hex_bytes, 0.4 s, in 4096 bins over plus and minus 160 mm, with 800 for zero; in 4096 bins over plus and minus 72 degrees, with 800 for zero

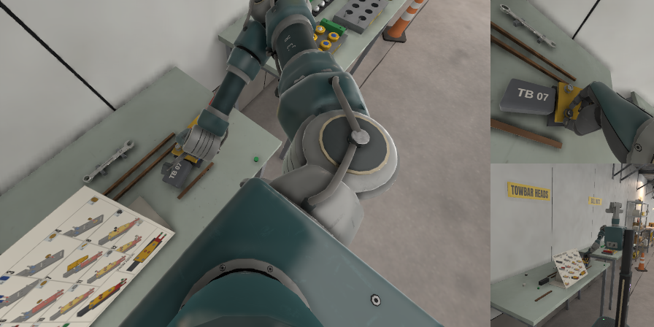R -186 572 261, 0 100 0, -69 0 72, 10, tips 15 29 125, 15 65 125, 7 43 74, -10 41 66, -21 39 59. Base. Head -49 69. Camera 638, 0 93 36, 100 0 0

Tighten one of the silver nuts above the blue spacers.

7FC800802800800800FFF8008247F080E7D2801800800800800800800800800800800800800800800
